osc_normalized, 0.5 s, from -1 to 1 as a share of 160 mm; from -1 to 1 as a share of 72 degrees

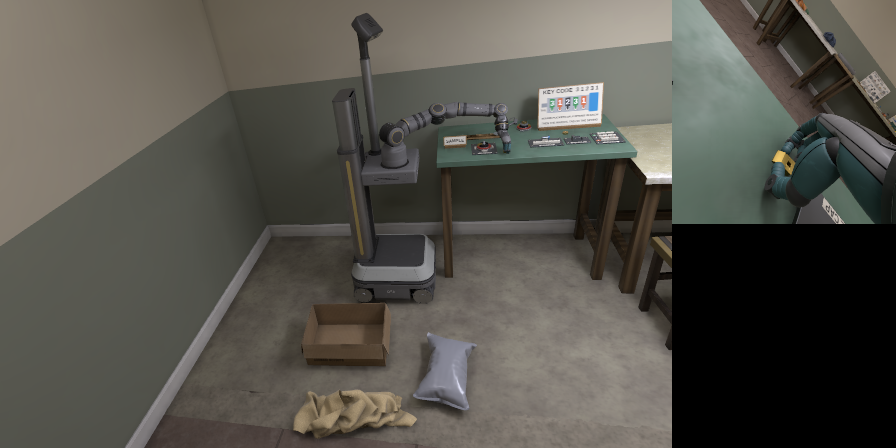R 618 71 -3, 0 0 -100, 12 -99 0, 5, tips 15 26 90, 15 51 91, 6 37 55. Base. Camera 341 -2062 948, -26 81 -52, 96 21 -16

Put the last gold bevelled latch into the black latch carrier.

[-0.050, 0.031, 0.197, 0.000, 0.000, -0.010, 1.00, 0.000, 0.000, 0.000, 0.000, 0.000, 0.000, 0.000, 0.006, -0.009, 0.000, 0.000, 0.000]
